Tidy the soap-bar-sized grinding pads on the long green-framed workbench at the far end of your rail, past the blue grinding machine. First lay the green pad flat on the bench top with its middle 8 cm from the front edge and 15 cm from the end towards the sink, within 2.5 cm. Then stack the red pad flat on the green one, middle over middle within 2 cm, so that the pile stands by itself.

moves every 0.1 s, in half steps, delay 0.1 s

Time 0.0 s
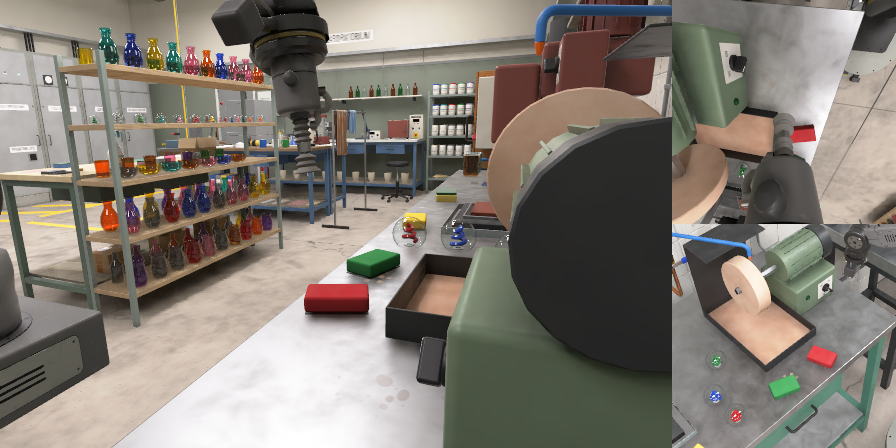C513 R494516351511599487401512508040e406441369

hold
R503504509
R508508524
R513516546502500501500
R519524570503500502500
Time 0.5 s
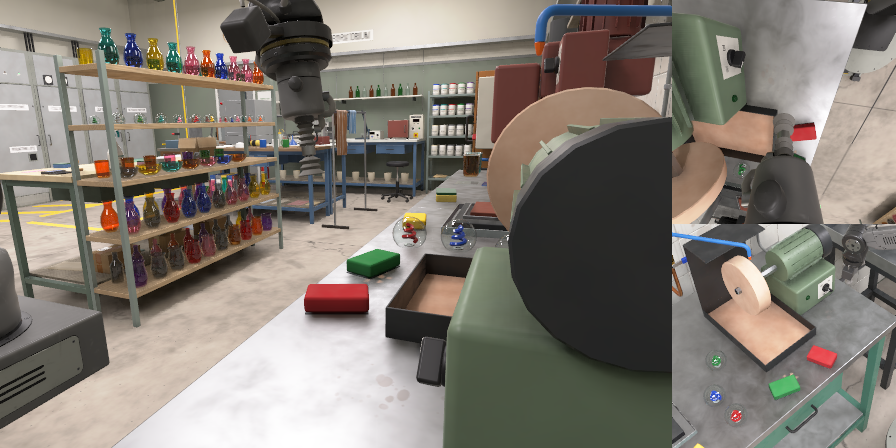C513 R495517355511599487401512508040e407441369

R524528585505500503500
R526530591505500503500
R526530591503500502500
R525532593505500503500
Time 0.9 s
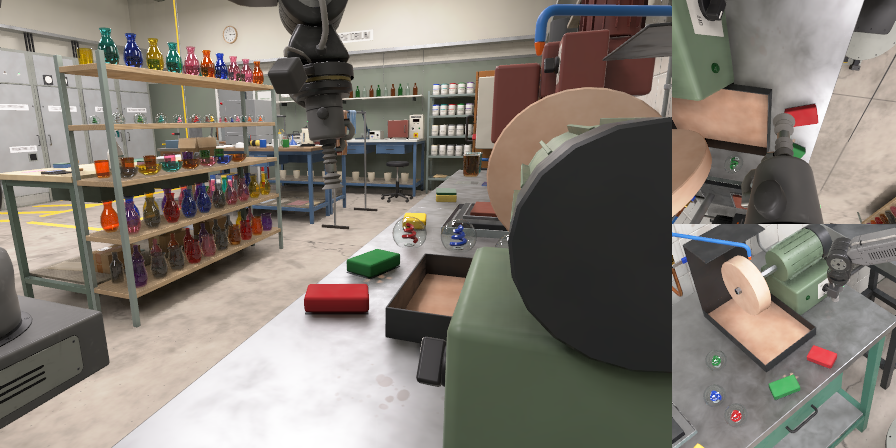C513 R501523373508599490401509508040e414443372

R525532593505500503500
R526532591505500503500
R525532593505500503500
R525534593505500503500
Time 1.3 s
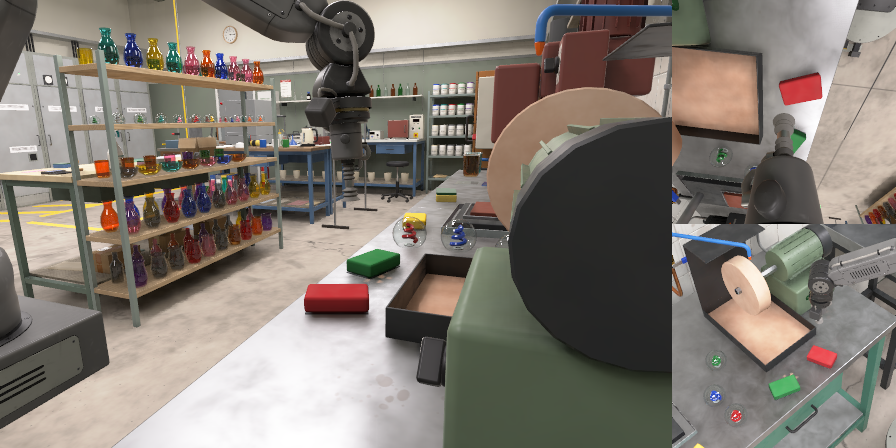C513 R507530394505600493401506508040e424448377

R525536590503500502500
R526536589503500502500
R526540589505500503500
R524544587505500503500
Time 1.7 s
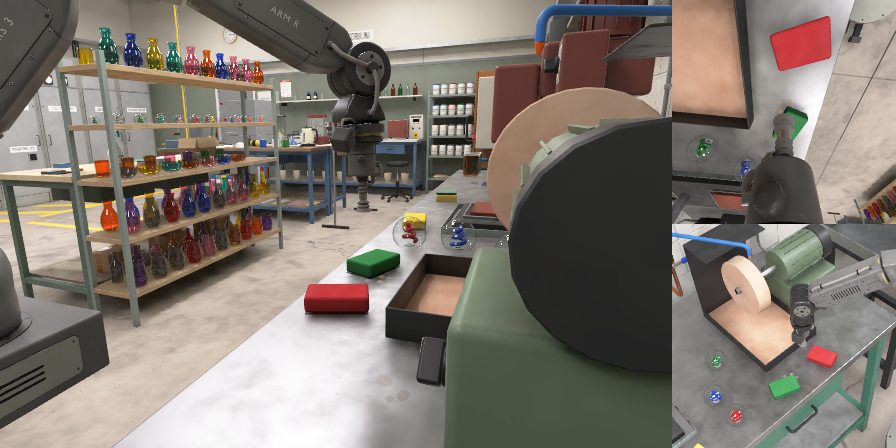C513 R513539416502600497400502509040e437458387

R523546582505500503500
R522548576
R519542563504500501500
R511532545
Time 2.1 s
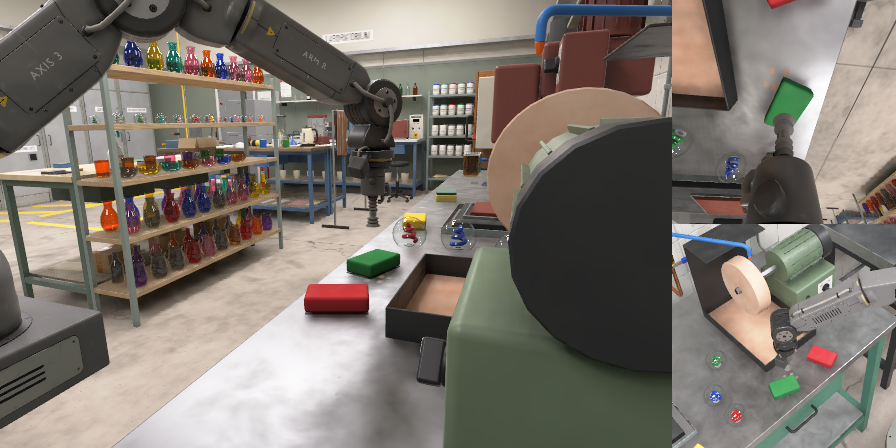C513 R517549432500600499400500509040e444467394

R506518523
R503506509
hold
hold
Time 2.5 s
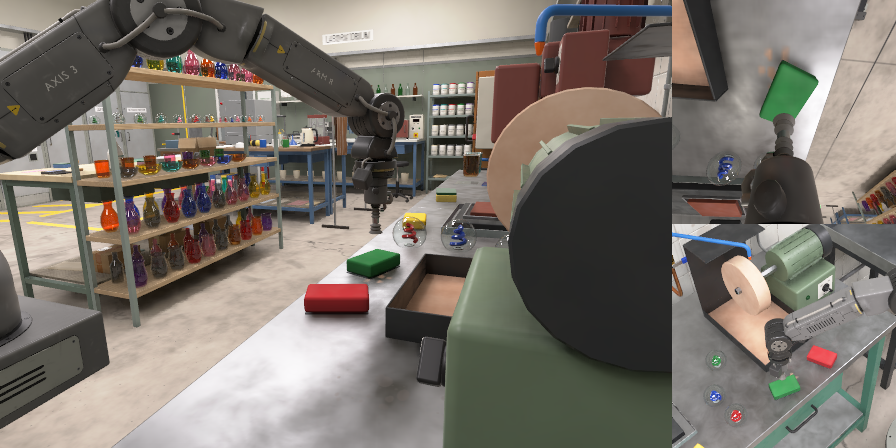C513 R519552436500600500400500509040e447472397

R498514499
R497530501500500500460
R497542501
R497546501
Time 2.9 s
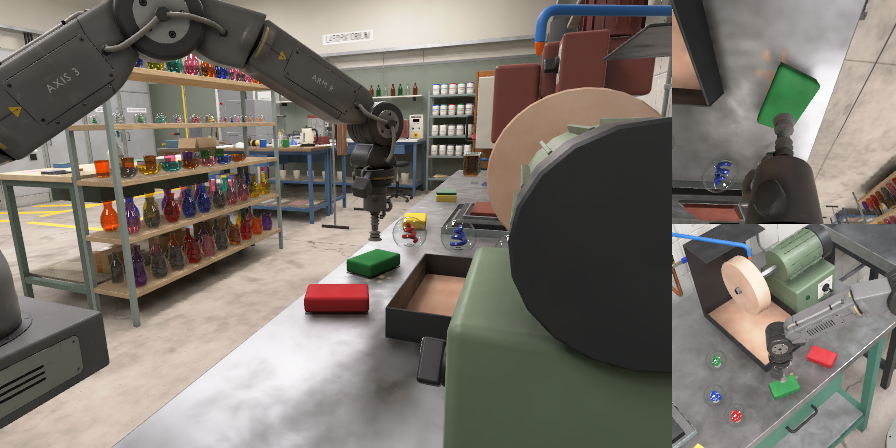C513 R518556436500600500400500509040e447472397

R498540499
R500526500
R500514500
R500508500
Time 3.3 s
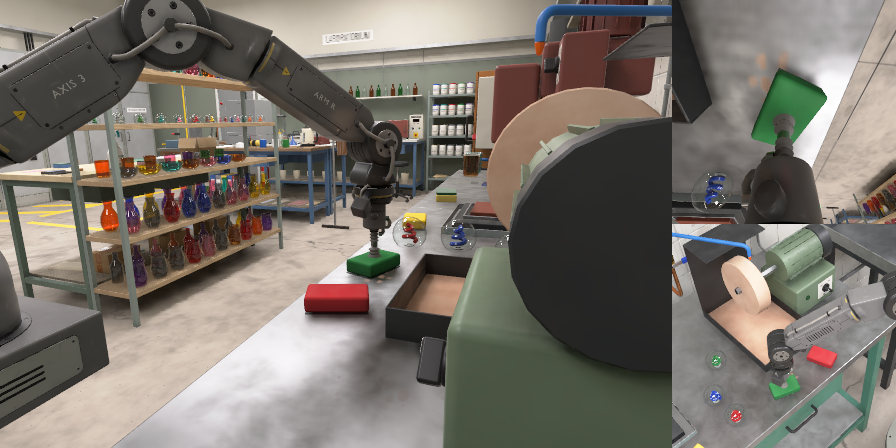C513 R518563436500600500400500509000e449475398

R500496500
R500482500
R500460500
R500446500
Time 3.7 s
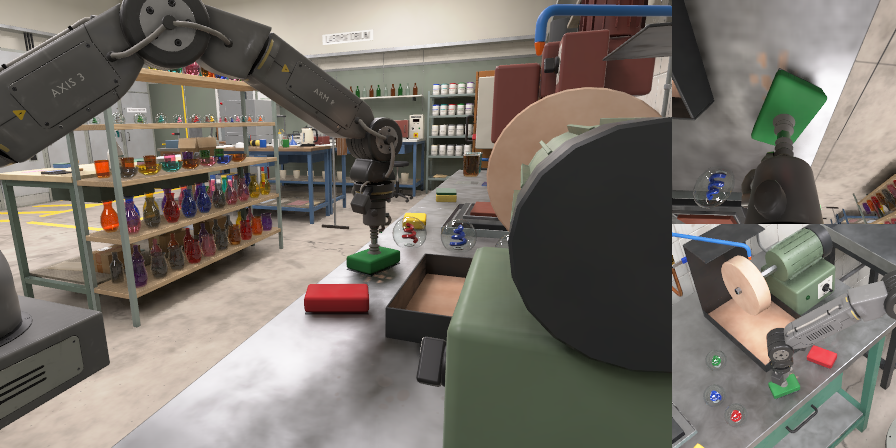C513 R518559436500600500400500509000e448473398

R500452500
R500466500
R500482500
hold
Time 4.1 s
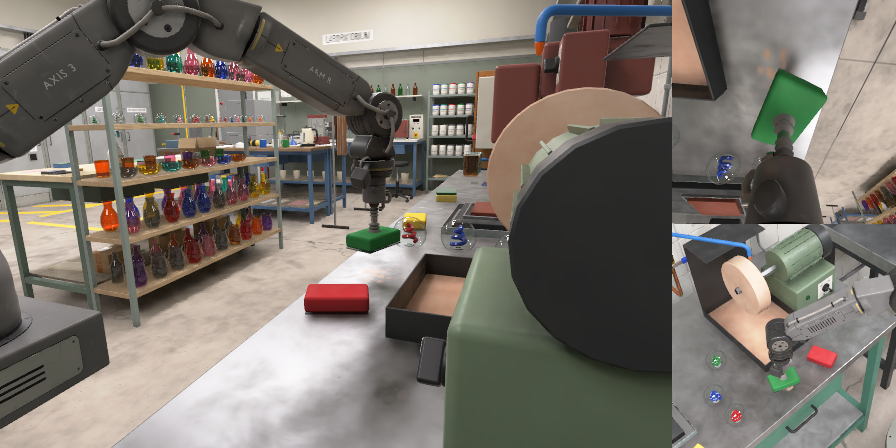C513 R518551436500600500400500509000e446471397

hold
R493498481
R485494461
R473488435
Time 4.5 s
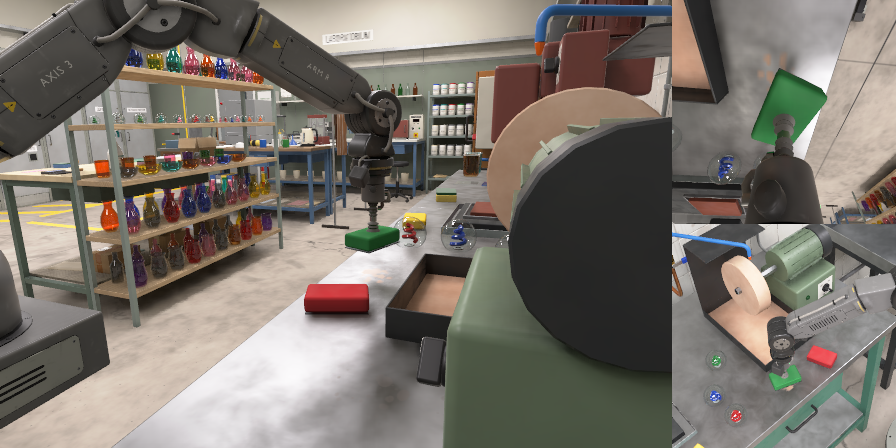C513 R517551434500600500400500509000e446470396

R466486416e469450449
R461486403
R460490400
R460494400
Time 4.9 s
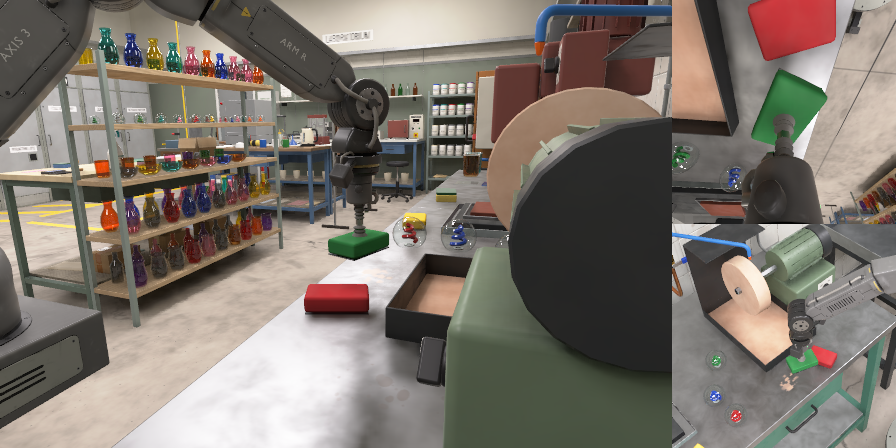C513 R508548412501600500400501509000e436457383

R459498399
R459500399
R460498400
R460498400
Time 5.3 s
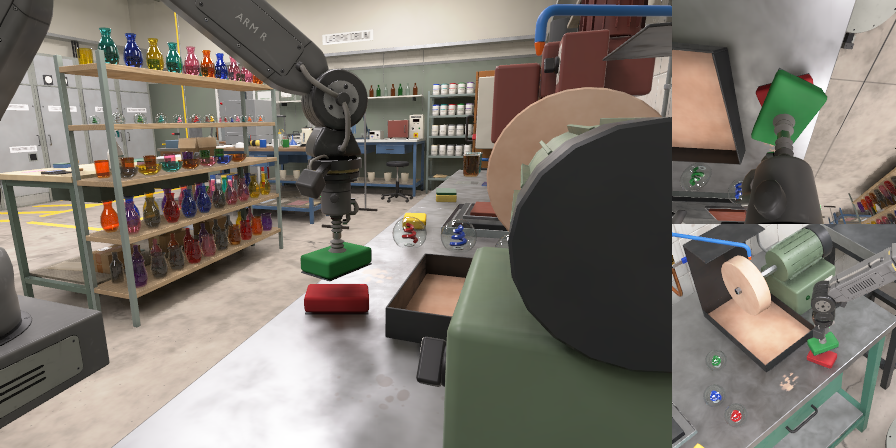C513 R500548392500600500400500509000e429451377

R460500400
R460502400
R460506400
R462524408
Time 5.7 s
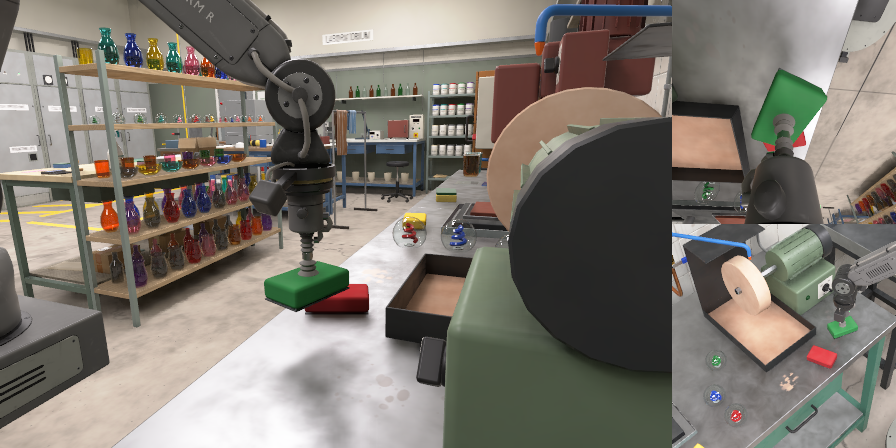C513 R491548370500600500400500509000e421447370

R469546423
R481558452
R493558478
R498546496
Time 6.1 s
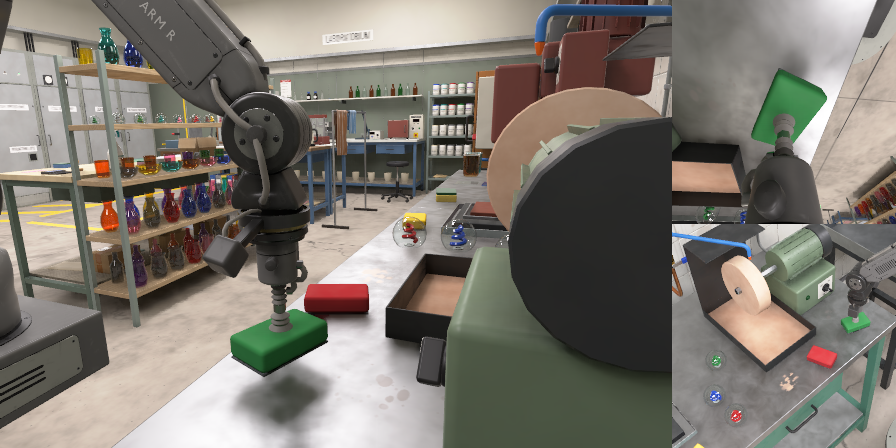C513 R485559356500600500400500509000e424448364

R498530499
R500514500
R500506500500500500530
hold
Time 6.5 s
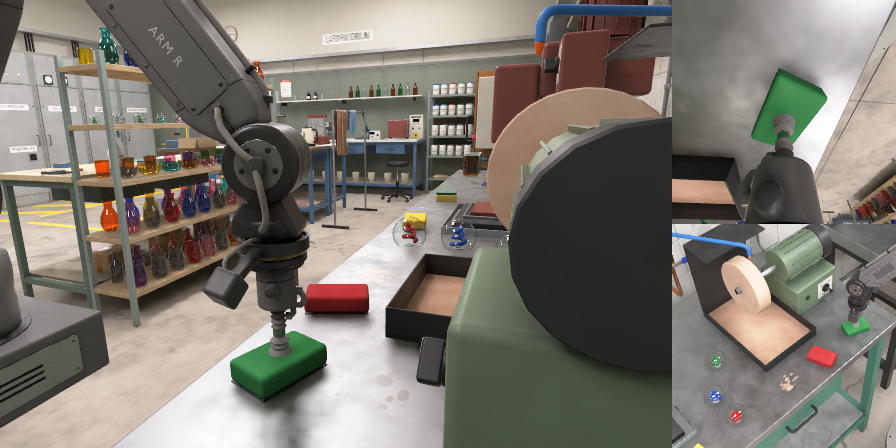C513 R485563356500600500400500509000e426449364

hold
hold
hold
hold
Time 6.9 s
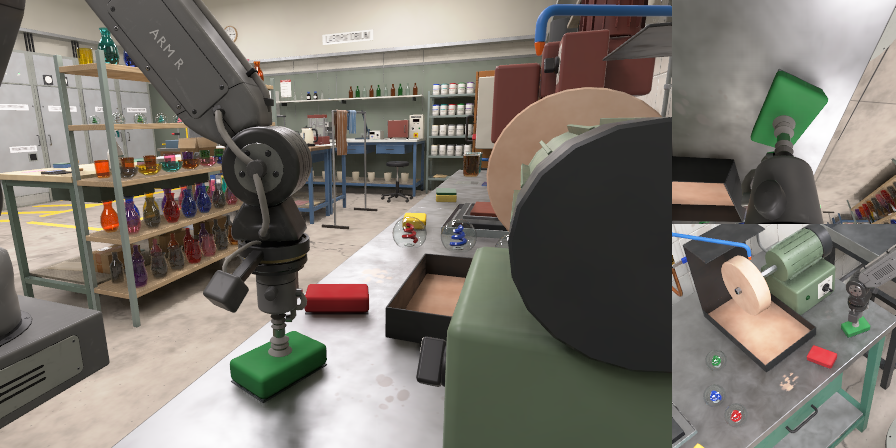C513 R485564356500600500400500509040e426450364

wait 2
R502484501
R505466508
R513456532
R522454557
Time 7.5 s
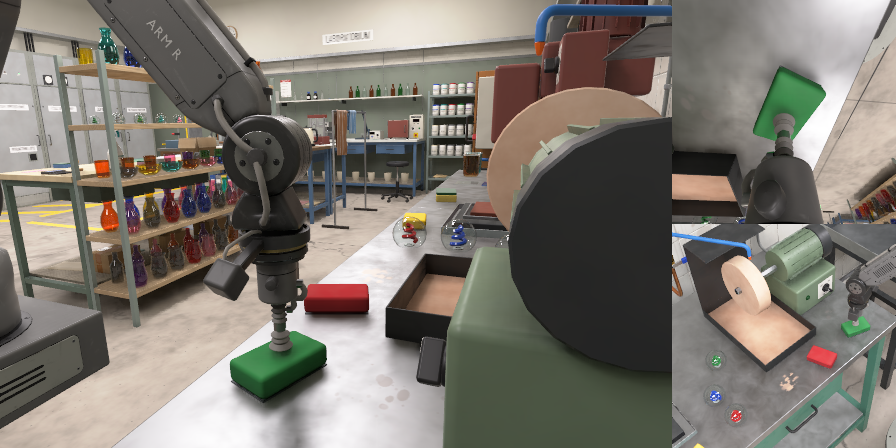C513 R485560356500600500400500509040e424448365

R529466576
R534480587500502500500
R535490592500504500500
R535494592
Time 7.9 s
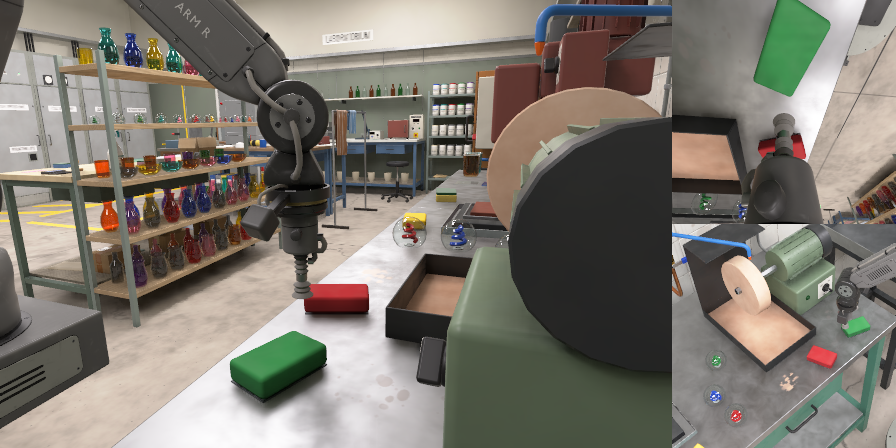C513 R493552374500600500400500510040e425448372

R535498590500502500500
R532500583
R525500564
R516500541
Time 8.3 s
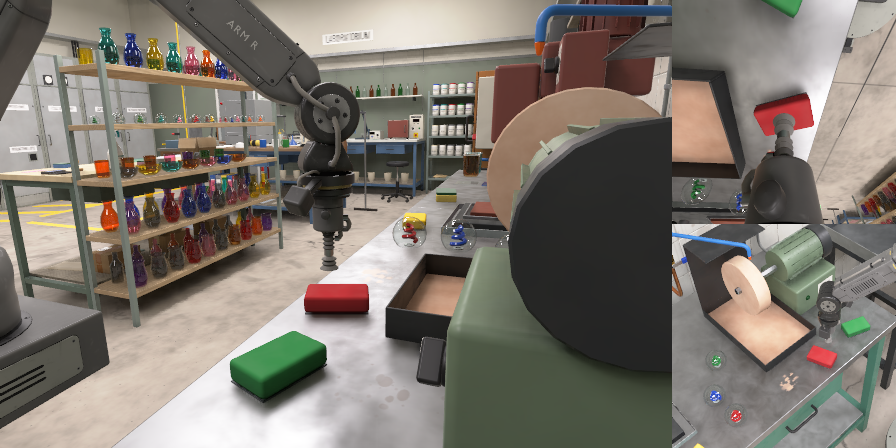C513 R499552392500600499401500511040e430451377

R509500520501502498500
hold
hold
hold
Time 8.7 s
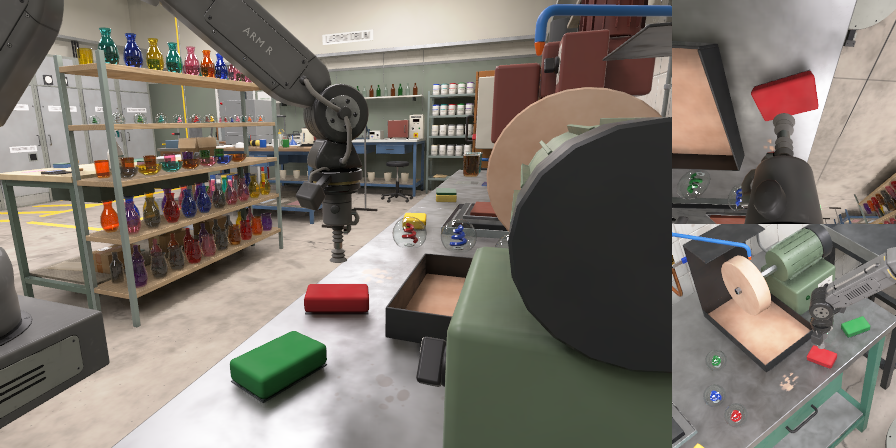C513 R501552397500600500401500512040e431453379

R497516501e509506494
R497532501500500500460
R498542499
R497546501
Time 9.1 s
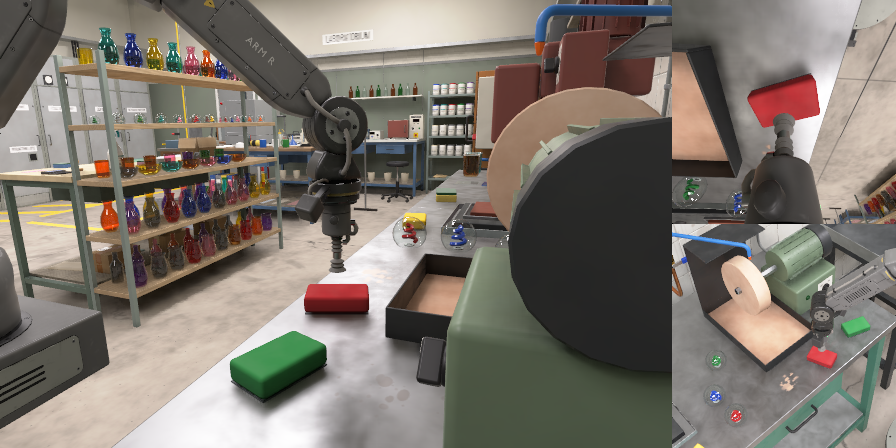C513 R501556397500600500401500512040e433454378

R497540501
R500528500
R500514500
R500506500
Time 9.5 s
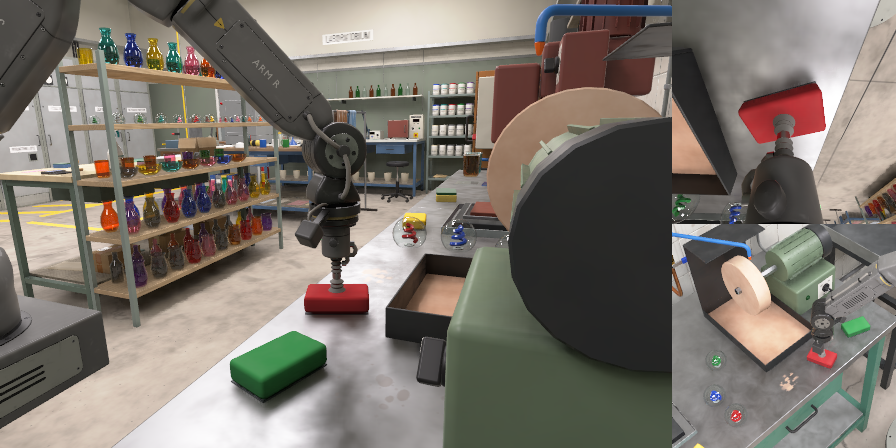C513 R501563397501600500401501512000e437457379

R500496500
R500482500
R500458500
R500446500
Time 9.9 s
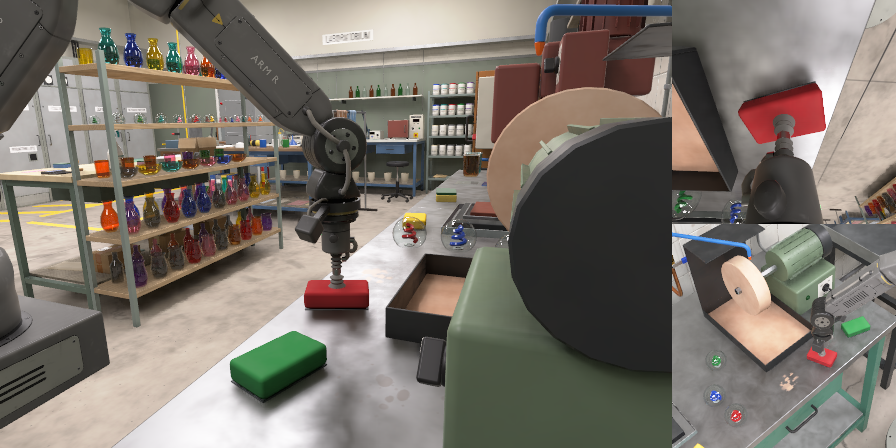C513 R501560397500600500401500512000e436456379

R500452500
R500466500
R500484500
hold
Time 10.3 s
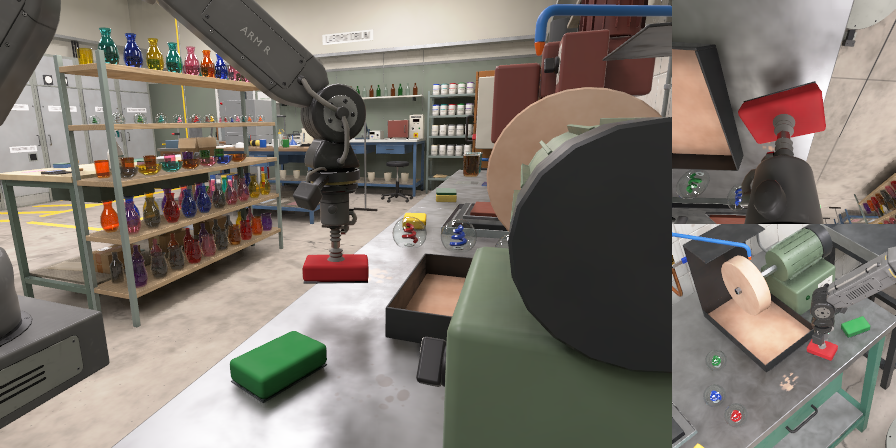C513 R501551397500600500401500512000e431452378

hold
R498496492500494500500
R493492481500486500500
R487490465500478500500
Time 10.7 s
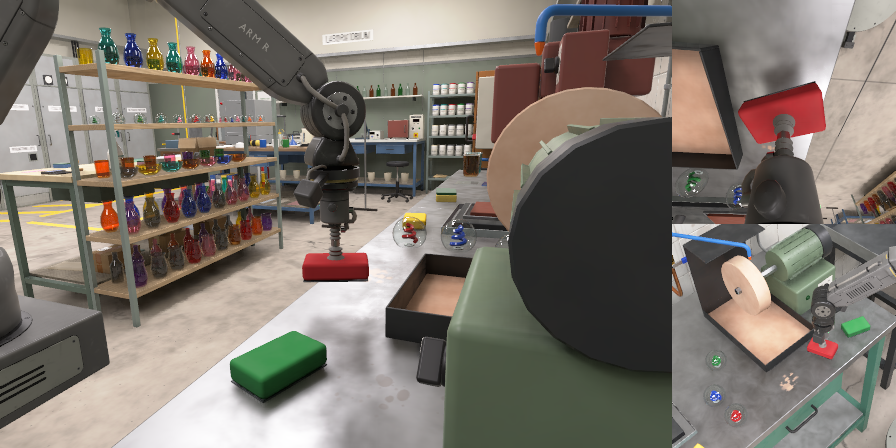C513 R500550396500600500400500509000e431452378

R483490453499470502500
R480488444499466502500
R475490436500464500500
R473494432500464500500
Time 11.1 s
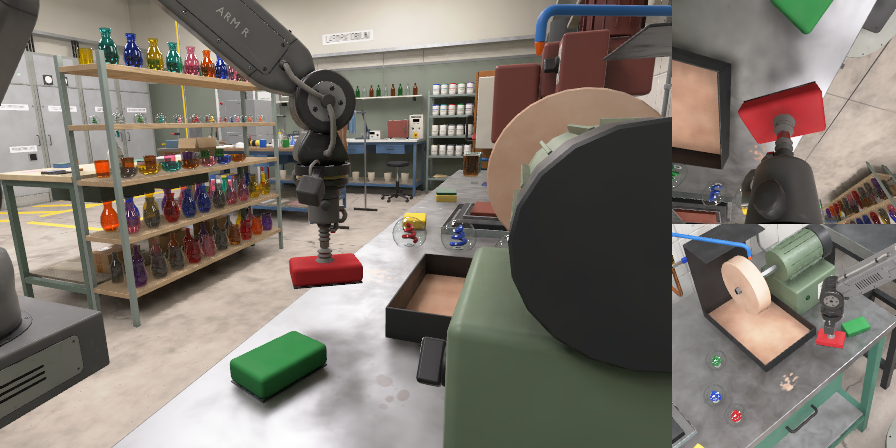C513 R496548385500600500401500486000e426449373

R473496432500464500500
R476498431500464500500
R476500431499464502500
R474506433499464502500
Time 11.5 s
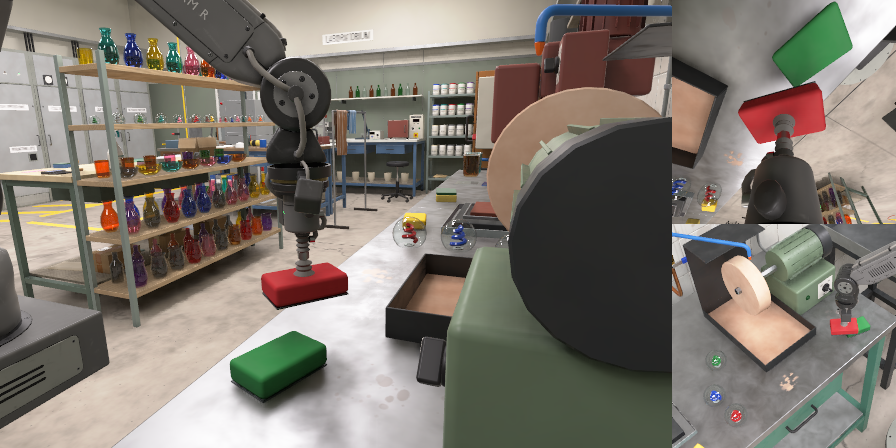C513 R490548368500600500410500456000e419446367

R475512436500466500500
R480522446500468500500
R486530462500472500500
R493530481500480500500
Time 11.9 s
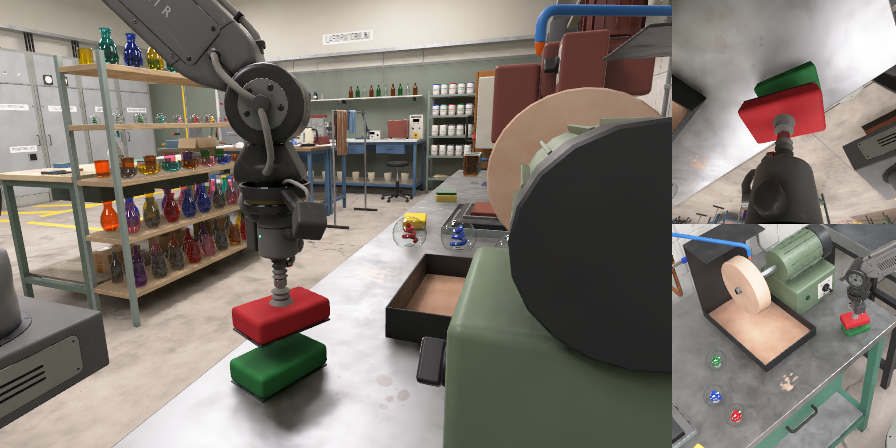C513 R485551357500600500422500437000e418446363

R497524493500490500500
R498520499
R500516500
R500508500
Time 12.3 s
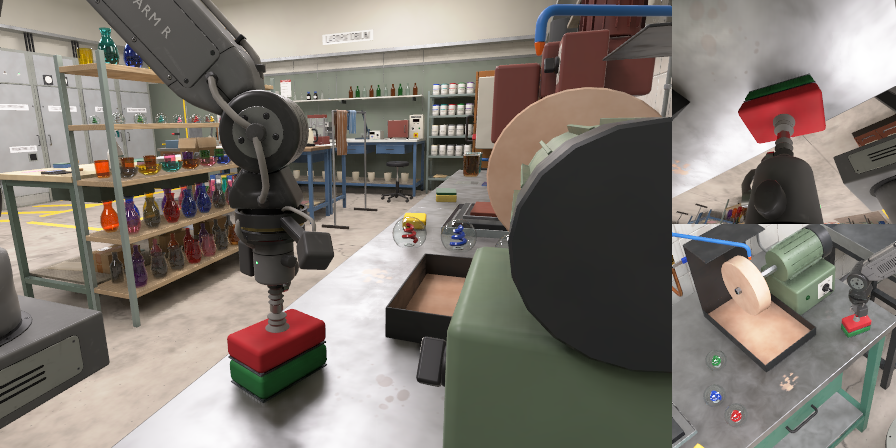C513 R485556355500600500427500432000e421447361

R500506500500500500530
hold
hold
hold
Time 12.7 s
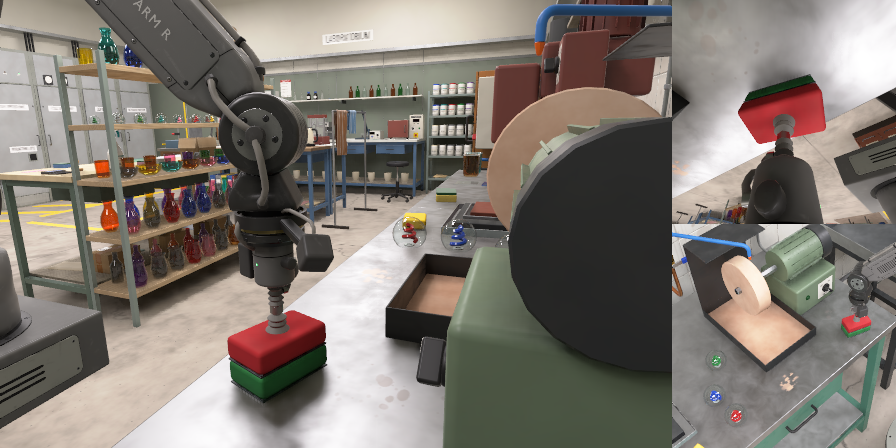C513 R485557355500600500427500432040e421447361

hold
hold
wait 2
R500494500
R500486500
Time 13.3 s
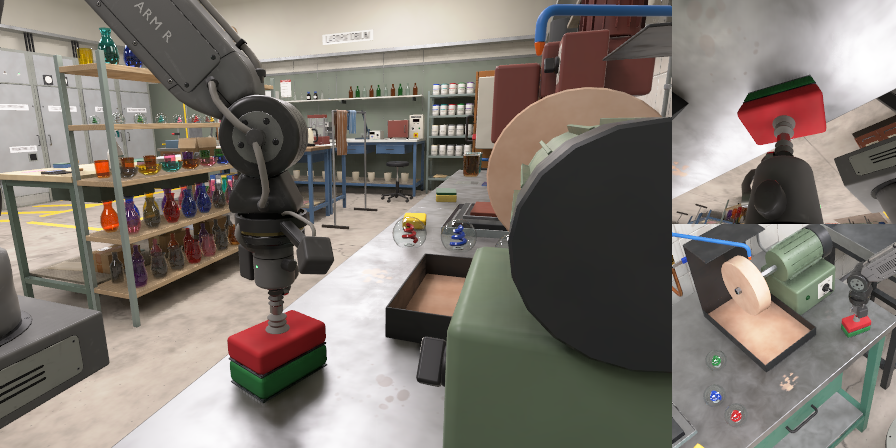C513 R485557355500600500427500432040e421447361

R500474500499500494500
R502464501497500486500
R500454500496502476500
R500446500496502469500
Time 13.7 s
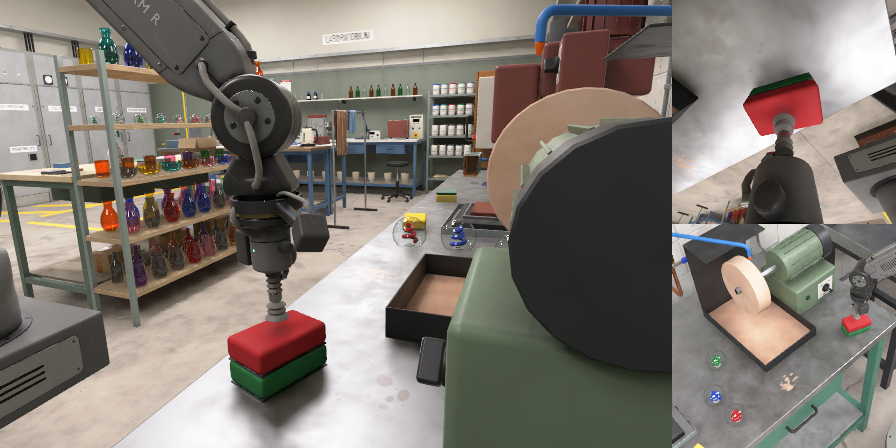C513 R485550355507600499427504432040e413444364

R500440500496502466500
R500440500496502466500
R500440500496500466500
R500440500496500466500
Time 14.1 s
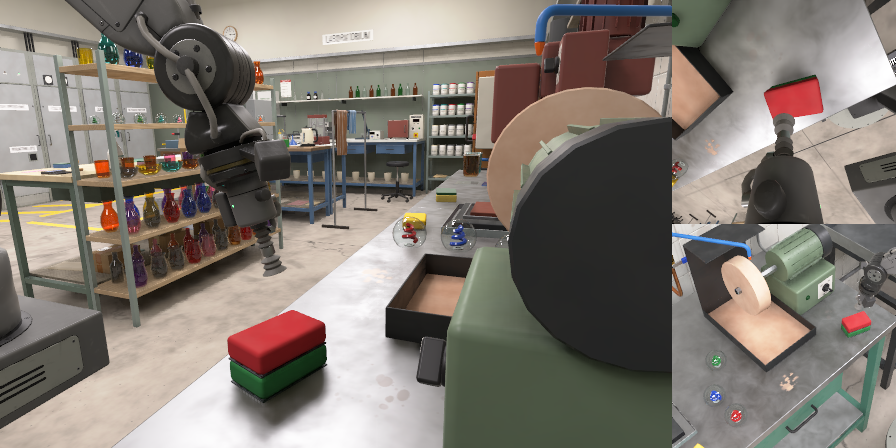C513 R485539355529596495428519433040e401440368

R500438500496502466500
R500440500494502465500
R500442500494502465500
R500444500496502466500
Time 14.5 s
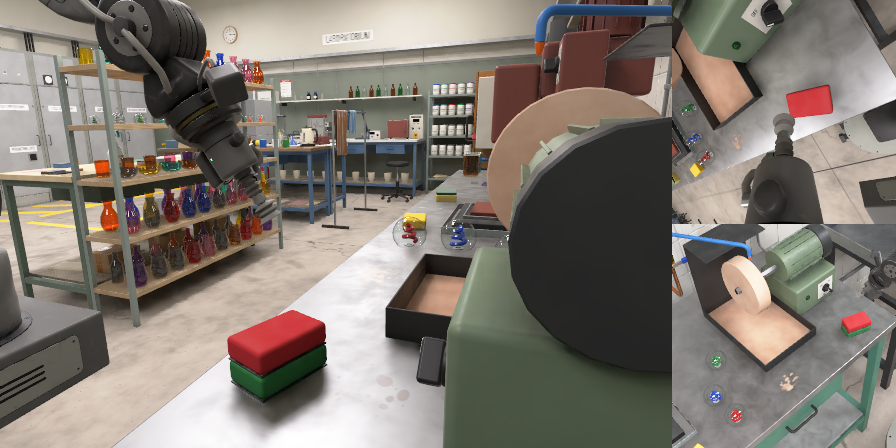C513 R485525355553584492435534432040e385439374

R500450500496500466500
R500460500496500469500
R500472500498502477500
R502482501497502486500
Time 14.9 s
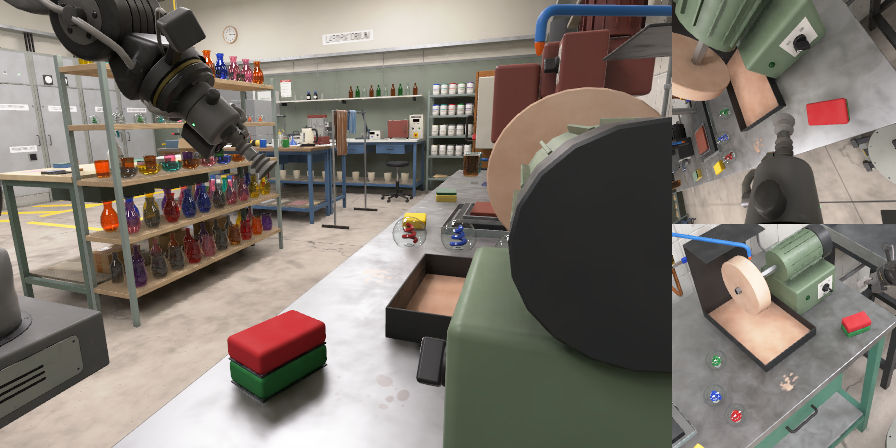C513 R485514355574567488446548431040e372440376

R502490501
R500498500
hold
hold
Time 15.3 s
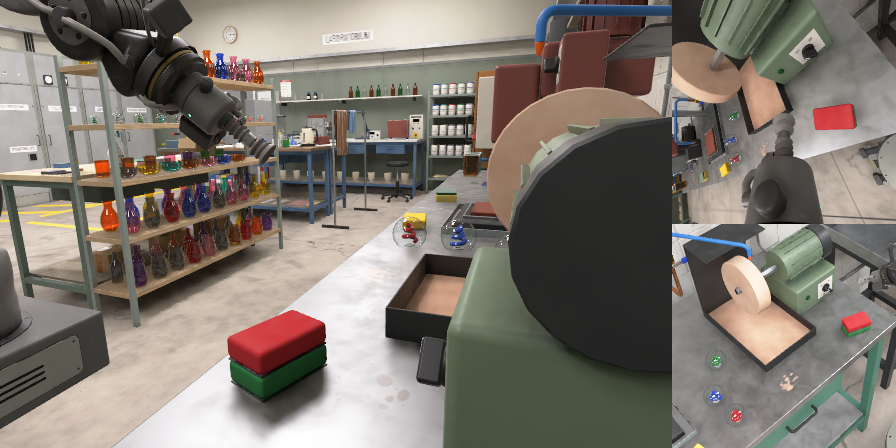C513 R485512355576563487447550431040e371440376

hold
hold
hold
hold
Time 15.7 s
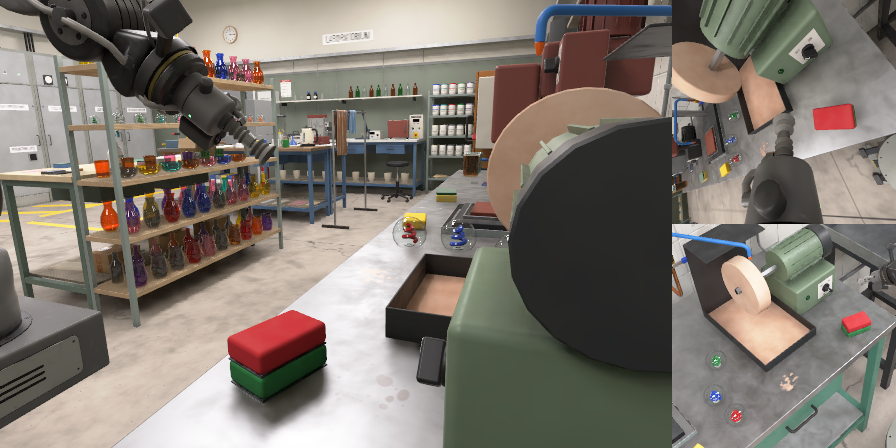C513 R485512355576563487447550431040e371440376

hold
hold
hold
hold
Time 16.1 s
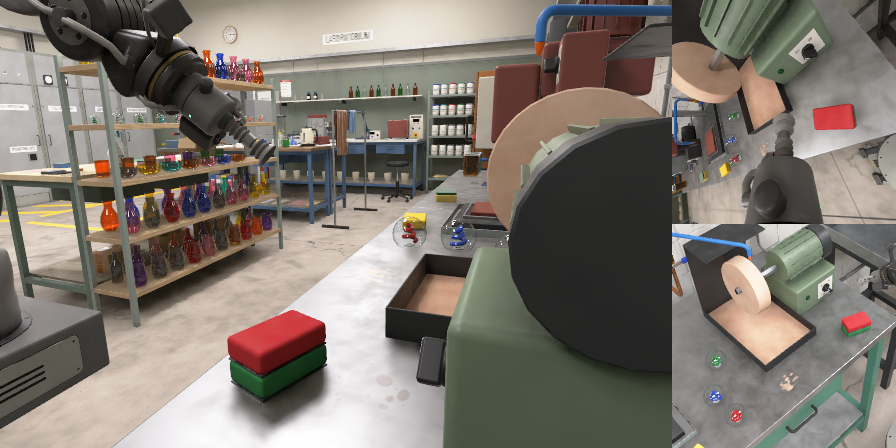C513 R485512355576563487447550431040e371440376

done
